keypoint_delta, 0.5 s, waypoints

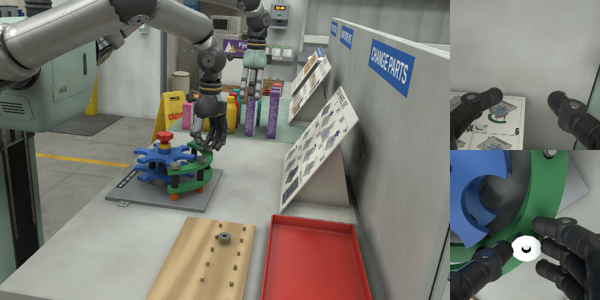R -26 375 1086, 0 100 0, 68 0 73, 23, tips 0 -20 145, 23 15 145, 0 21 147, -23 16 145. L 107 281 1348, 0 100 -1, 16 1 99, 41, tips 0 30 145, 23 -102 129, 0 -28 146, -23 -100 131. Base. Camera 495, 2 34 94, 100 -6 0

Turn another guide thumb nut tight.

R501500501483500515515500484t500498500i500500500m500501500r500500500 L500500500501500505499500496t500500500i500501500m500500500r500497497 B500500500
